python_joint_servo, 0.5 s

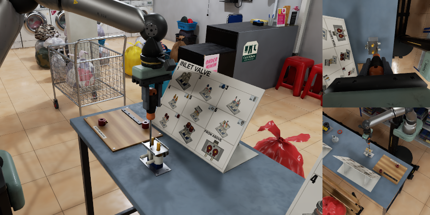R joints 80 30 -47 88 22 73 -134, -166 -492 227, 0 0 -100, -7 100 0, 32. Torso joints 514. Base. Camera -825 -73 582, 74 -51 -43, -56 -83 3
arm.servo_j([1.393, 0.517, -0.822, 1.528, 0.388, 1.271, -2.338])
arm.gripper.move(0.032)
torso.move(0.514)
base.move(0.000, 0.000, 0.000)

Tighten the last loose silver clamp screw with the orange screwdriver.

arm.servo_j([1.421, 0.501, -0.777, 1.532, 0.363, 1.260, -2.510])
arm.gripper.move(0.026)
